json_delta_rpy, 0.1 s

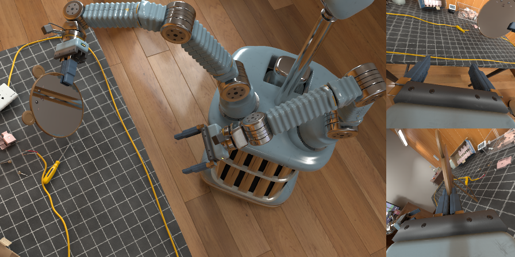R 381 -653 143, 95 30 -10, 18 -78 -60, 7. L 452 -254 112, 47 -76 -45, -82 -56 8, 94. Camera 880 -162 1236, -41 -8 -91, -35 93 8

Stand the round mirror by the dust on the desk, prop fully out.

{"right": {"position": {"x": -8.0, "y": -10.2, "z": -5.3}, "rotation": {"roll": -2.9, "pitch": -1.3, "yaw": -1.7}, "grip": 0.00}, "left": {"position": {"x": -0.6, "y": 0.5, "z": -0.3}}}
